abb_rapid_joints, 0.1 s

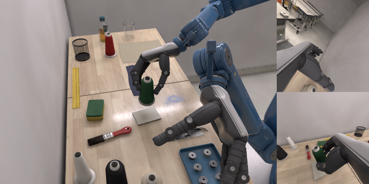R joints 61 -5 -86 95 22 -59 103, 547 455 126, -13 62 -77, 96 26 6, 47, tips 22 29 176, 30 98 178, 5 98 178, -17 91 173, -39 124 155. L joints -1 12 44 141 -54 -108 122, 257 768 262, 26 89 -38, 96 -19 21, 136, tips 21 15 175, 30 -148 177, 6 -149 178, -18 -150 173, -40 -147 146. Torso joints 448. Camera 204 1043 687, 41 -64 -65, -84 -54 -1
T_ROB_R: MoveAbsJ [61.4,-4.6,-86.4,94.9,21.7,-59.0,102.9], vmax, fine, tool0;
T_ROB_R: g_MoveTo 47.1;
T_ROB_R: Set_thumb [21.7,29.5,176.4];
T_ROB_R: Set_index [29.5,97.7,178.0];
T_ROB_R: Set_middle [5.5,98.1,178.1];
T_ROB_R: Set_ring [-17.3,91.4,172.6];
T_ROB_R: Set_little [-39.2,124.3,155.2];
T_ROB_L: MoveAbsJ [-1.3,11.8,43.8,140.5,-53.7,-108.0,121.9], vmax, fine, tool0;
T_ROB_L: g_MoveTo 136.3;
T_ROB_L: Set_thumb [21.3,15.5,175.3];
T_ROB_L: Set_index [29.9,-148.5,177.0];
T_ROB_L: Set_middle [5.6,-149.0,177.9];
T_ROB_L: Set_ring [-17.8,-149.9,172.6];
T_ROB_L: Set_little [-39.9,-147.0,145.9];
Set_torso [447.8];

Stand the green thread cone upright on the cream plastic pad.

T_ROB_R: MoveAbsJ [58.1,-4.2,-86.8,94.0,16.6,-53.0,111.0], vmax, fine, tool0;
T_ROB_R: g_MoveTo 32.6;
T_ROB_R: Set_thumb [22.5,53.7,171.3];
T_ROB_R: Set_index [29.0,83.3,174.3];
T_ROB_R: Set_middle [6.4,89.4,175.8];
T_ROB_R: Set_little [-39.2,124.4,155.2];
T_ROB_L: MoveAbsJ [-1.3,11.7,43.8,140.5,-53.7,-107.9,122.1], vmax, fine, tool0;
T_ROB_L: Set_thumb [21.3,15.4,175.3];
